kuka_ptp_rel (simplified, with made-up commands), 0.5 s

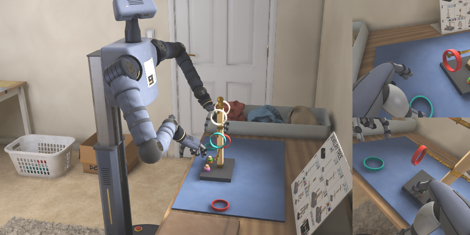R joints 32 30 -94 121 -5 -67 88, 294 33 66, -8 26 -96, 95 32 1, 86, tips 15 -4 124, 24 98 125, 6 98 126, -10 40 66, -22 39 59. L joints 37 82 -87 119 1 -13 112, 374 260 111, -3 -55 -84, -100 -4 7, 84, tips 15 3 124, 24 -96 126, 6 -97 125, -10 -40 66, -21 -39 59. Torso joints 819. Base. Camera 655 -1616 892, -24 91 -35, 97 24 -4

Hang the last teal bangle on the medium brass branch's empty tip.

R: PTP_REL {A1 -0.10, A2 0.90, A3 -0.09, A4 0.67, A5 -0.24, A6 0.23, A7 0.08}
R: GRIP(86.5)
L: PTP_REL {A1 -2.20, A2 -6.86, A3 -2.24, A4 5.92, A5 -5.89, A6 -24.15, A7 -8.07}
